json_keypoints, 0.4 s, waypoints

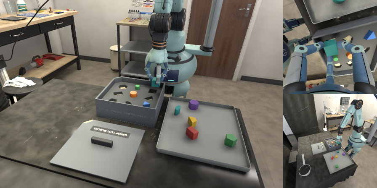R 308 -6 893, 1 1 -100, 73 -68 0, 37, tips 0 -26 146, 24 14 146, -22 13 146. Base. Camera 1091 143 1280, -83 -23 -51, -29 96 3
{"arm": {"points": [307.0, -7.4, 1012.6, 287.1, 13.2, 892.7, 328.8, -25.4, 892.6], "thumb": [0.0, -26.2, 146.1], "index": [23.5, 13.9, 146.2], "middle": [-22.2, 13.2, 145.7]}, "base": [0.0, 0.0, 0.000]}

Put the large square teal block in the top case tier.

{"arm": {"points": [307.4, -20.2, 986.8, 293.7, -5.3, 866.6, 324.2, -34.4, 866.9], "thumb": [0.0, -18.2, 143.1], "index": [14.5, 5.8, 142.2], "middle": [-14.2, 8.2, 142.7]}, "base": [-0.2, 0.0, 0.000]}
